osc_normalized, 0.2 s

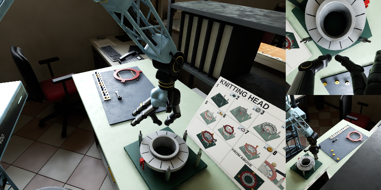R 716 -3 108, 0 -1 -100, -95 31 -1, 8, tips 0 -17 176, 30 125 157, 0 14 178, -30 125 157. Base. Camera 476 -516 632, 23 79 -57, 96 -28 0

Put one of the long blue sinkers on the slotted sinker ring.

[-0.098, 0.181, -0.014, -0.001, 0.010, -0.134, 0.88, 0.000, 0.000, 0.000, 0.000, 0.000, 0.000, 0.000, 0.000, 0.000, 0.000, 0.000, 0.000, 0.000, 0.000, 0.000]
